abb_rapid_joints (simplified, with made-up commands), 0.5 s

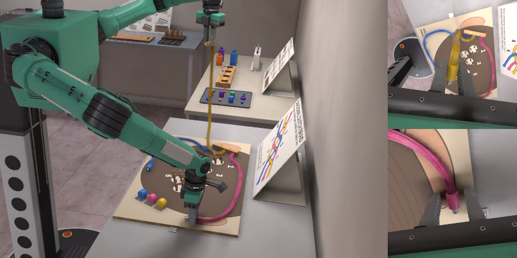R joints 86 34 -125 84 -90 52 54, 615 -240 14, 1 0 -100, -3 -100 0, 38. L joints 116 58 -95 101 107 -103 -71, 552 343 460, 0 0 -100, 90 -43 0, 17. Torso joints 736. Base. Camera 783 -1389 882, -14 89 -42, 98 18 5
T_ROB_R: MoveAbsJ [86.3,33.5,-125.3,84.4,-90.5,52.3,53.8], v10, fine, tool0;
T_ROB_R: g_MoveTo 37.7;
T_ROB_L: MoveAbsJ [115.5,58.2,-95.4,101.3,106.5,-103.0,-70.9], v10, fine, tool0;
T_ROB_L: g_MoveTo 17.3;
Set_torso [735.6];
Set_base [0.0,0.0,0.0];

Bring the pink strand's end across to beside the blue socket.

T_ROB_R: MoveAbsJ [86.3,33.5,-125.3,84.3,-90.3,52.4,53.7], v10, fine, tool0;
T_ROB_R: g_MoveTo 33.7;
T_ROB_L: g_MoveTo 0.0;
